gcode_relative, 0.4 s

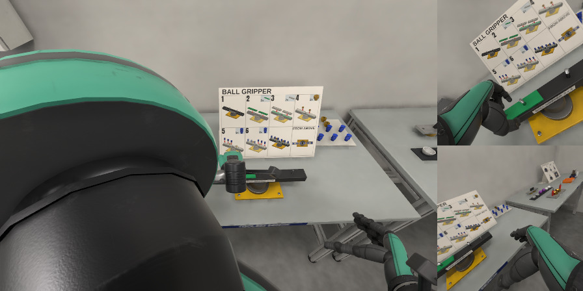R 383 45 176, -2 76 -65, 100 2 -1, 96, tips 15 -12 123, 21 106 124, 4 106 125, -13 107 122, -28 104 102. L 298 365 101, 12 12 -99, -50 -85 -17, 24, tips 15 -19 125, 15 -74 125, 6 -43 73, -10 -41 63, -22 -40 57. Base. Head 58 46. Camera 44 68 636, 37 59 -72, 85 -53 0

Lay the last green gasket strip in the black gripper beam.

T2 G91 G1 X-0.3 Y-0.1 Z17.0
T2 M100 (ring) 0.0 1.0 1.8
T2 M100 (little) -0.2 0.1 1.5
